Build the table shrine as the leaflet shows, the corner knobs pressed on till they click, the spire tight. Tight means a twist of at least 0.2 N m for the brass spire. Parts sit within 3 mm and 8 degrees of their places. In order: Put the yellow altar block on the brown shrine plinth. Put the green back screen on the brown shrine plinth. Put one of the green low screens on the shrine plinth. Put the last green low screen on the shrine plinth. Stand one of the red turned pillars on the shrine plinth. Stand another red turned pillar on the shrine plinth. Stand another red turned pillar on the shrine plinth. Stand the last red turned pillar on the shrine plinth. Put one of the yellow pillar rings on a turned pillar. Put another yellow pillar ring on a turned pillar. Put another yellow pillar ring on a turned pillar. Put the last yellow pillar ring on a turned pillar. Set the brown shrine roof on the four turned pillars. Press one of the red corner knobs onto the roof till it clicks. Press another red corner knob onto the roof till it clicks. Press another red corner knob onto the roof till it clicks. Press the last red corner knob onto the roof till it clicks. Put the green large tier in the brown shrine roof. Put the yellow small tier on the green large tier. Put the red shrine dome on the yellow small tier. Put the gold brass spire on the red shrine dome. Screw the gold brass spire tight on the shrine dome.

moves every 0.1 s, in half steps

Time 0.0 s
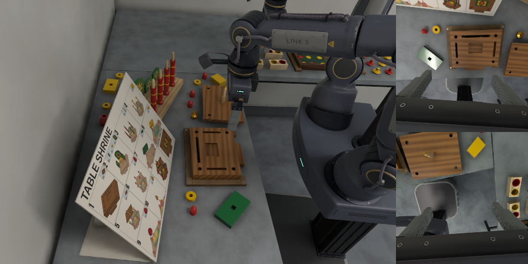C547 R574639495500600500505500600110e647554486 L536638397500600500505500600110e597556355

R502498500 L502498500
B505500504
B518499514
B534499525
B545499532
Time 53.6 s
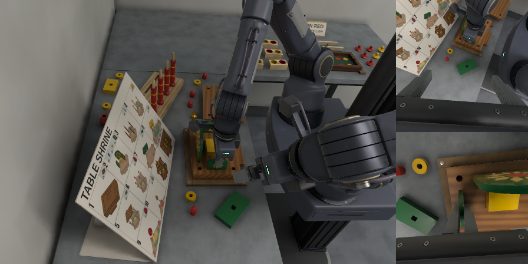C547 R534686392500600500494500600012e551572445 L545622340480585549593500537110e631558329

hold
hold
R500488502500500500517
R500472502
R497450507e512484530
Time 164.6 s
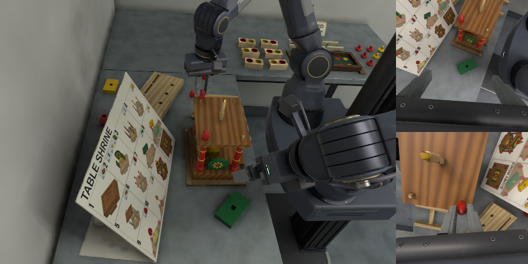C547 R518649429500600500405500468018e566563485 L545622340480585548593500537110e631558329

R500506500
R502508502
R502510502
R502512502
R502520500
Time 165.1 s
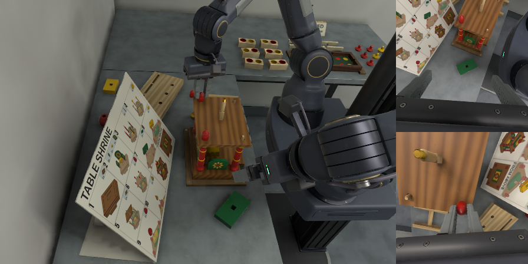C547 R518652430500600500405500468018e565564485 L545622340480585548593500537110e631558329

R502524500
R502522502
R503526504
hold
R502522502
hold
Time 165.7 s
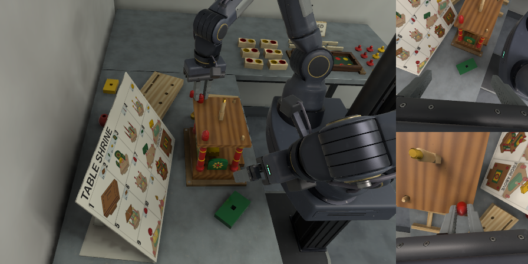C547 R518654429500600500405499468018e564564485 L545622340480585548593500537110e631558329

hold
R503514504
R503506504
R503498504
R502490502
hold
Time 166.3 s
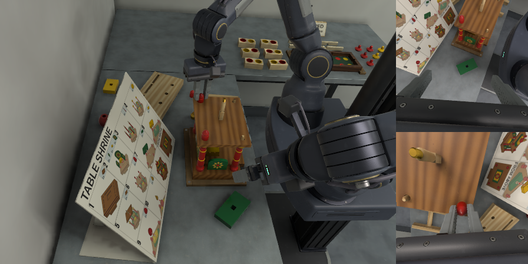C547 R518653430500600500405500468018e565564485 L545622340480585548593500537110e631558329

hold
hold
R502502502
R502506502500500500515
hold
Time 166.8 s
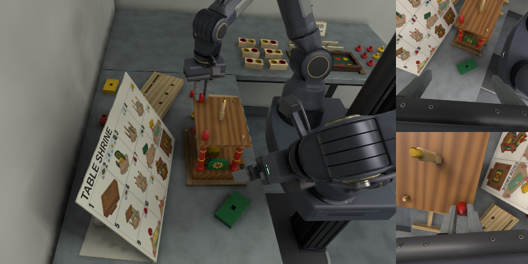C547 R518653430500600500405500468018e565564485 L545622340480585548593500537110e631558329

hold
hold
R502498500500500502504
R502486500
R503474504
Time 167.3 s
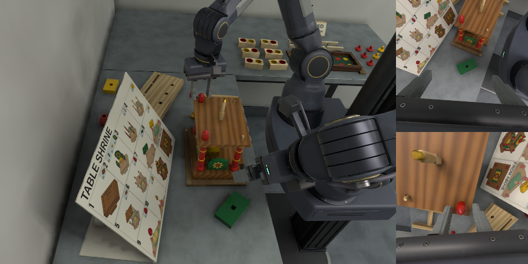C547 R518652429499600500405500468037e565564485 L545622340480585548593500537110e631558329

R502478518500502500500
R500490539500504498500
R498510562500506500500
R498526578500508500500
R496538591500510500500
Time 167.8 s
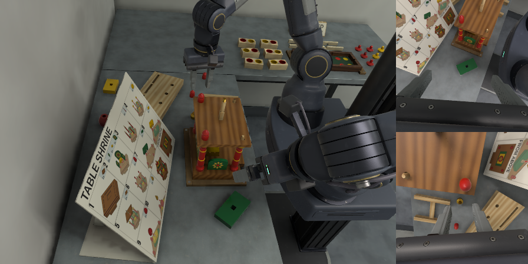C547 R517653444500600500404500473037e571562489 L545622340480585549593500537110e631558329

R496544597500512500500
R497548595500512500500
R499550592500514500500
R499552592500514502500e504512530
R497554593502514502500
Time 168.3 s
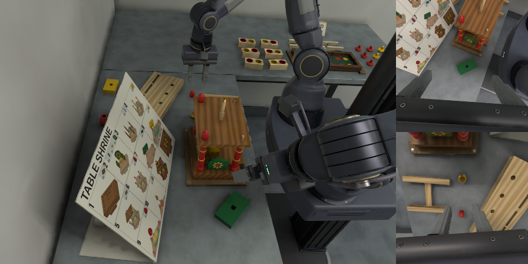C547 R516667468500600500401500485037e574564497 L545622340480585548593500537110e631558329

R496556589502512500500
R497560586500512500500
R499556572500510502500
R500552557500508500500
R501542533
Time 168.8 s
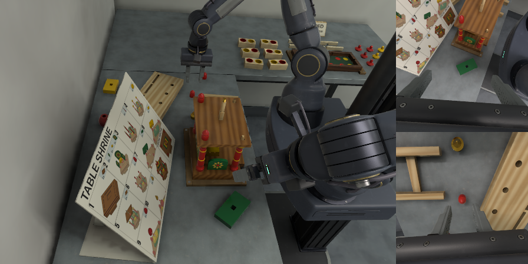C547 R515682487500600500400500494037e570570503 L545622340480585548593500537110e631558329

R501534516
R500516502
R502504500
hold
hold
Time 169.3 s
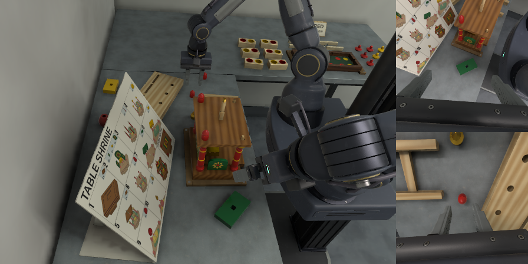C547 R515685488500600500400500494037e568572504 L545622340480585548593500537110e631558329

R502512500
R502526500
R504538499
R502542500
R502538500
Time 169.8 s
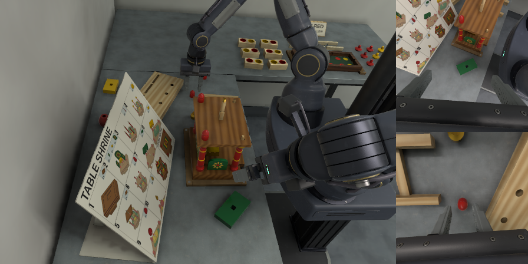C547 R515694488500600500400500494037e564576505 L545622340480585548593500537110e631558329

R502528500
R502514500
hold
hold
R502498502500500502462
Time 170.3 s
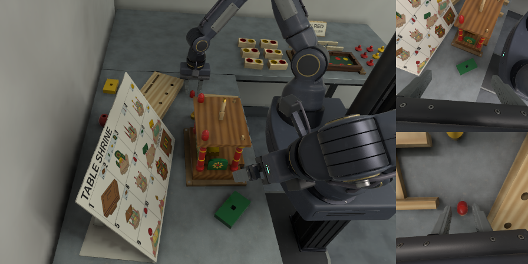C547 R515697488500600500400500493037e561578505 L545622340480585548593500537110e631558329

hold
hold
hold
hold
hold
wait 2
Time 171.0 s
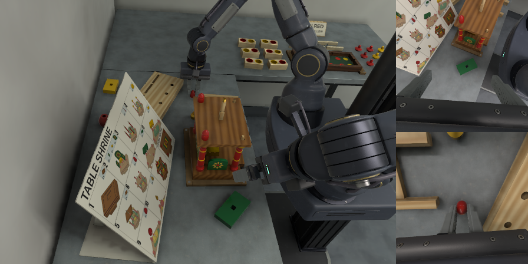C547 R515697488499600500400499493018e561577505 L545622340480585548593500537110e631558329

R502482500
R503462495
R511440483
R518426468
R527422452
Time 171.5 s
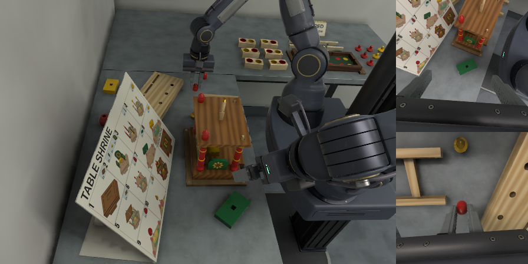C547 R517684484499600500400499494018e568571503 L545622340480585548593500537110e631558329

R533422440
R539424431
R540430428500500498500
R541434424
R541436422
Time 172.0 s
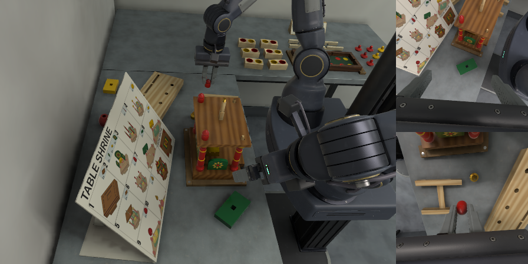C547 R527665465500600501400500494018e582560495 L545622340481585548593500537110e631558329

R543440422
R545440419
R545444419
R544446417
R543454422
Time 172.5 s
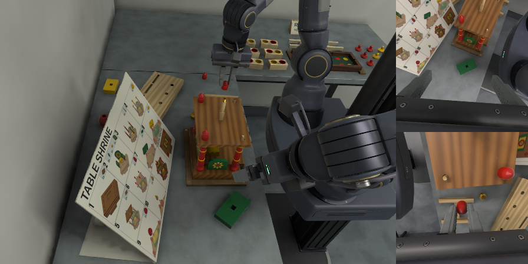C547 R539650443500600501400500494018e590556491 L545622340480585548593500537110e631558329

R540462426
R533478440
R524496458
R514512479
R505522493
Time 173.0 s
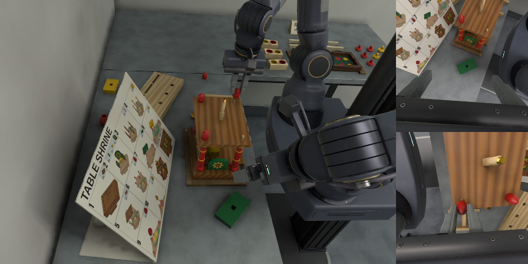C547 R545647431500600500400500493018e588556488 L545622340480585548593500537110e631558329

R502518500
hold
hold
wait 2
R500500502
R501500504
